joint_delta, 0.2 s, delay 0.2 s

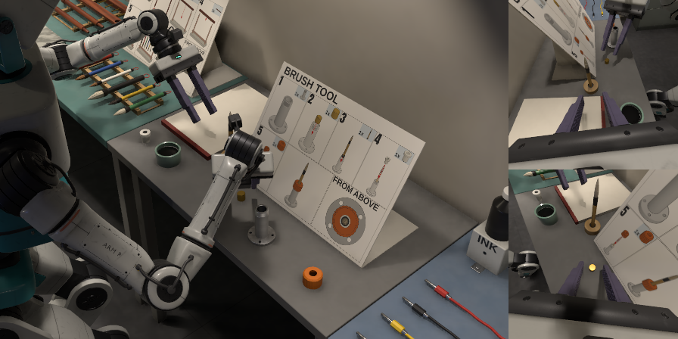R joints 37 25 -24 103 62 -95 150, 509 -97 62, 20 53 -82, 94 -35 0, 46. L joints 40 43 -27 105 82 -81 151, 507 140 109, 24 -64 -73, -93 -37 2, 45. Torso joints 248. Camera 51 -1197 1075, 32 71 -63, 91 -41 0

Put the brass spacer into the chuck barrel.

R499500501500501501500500 L612394396402424442503500
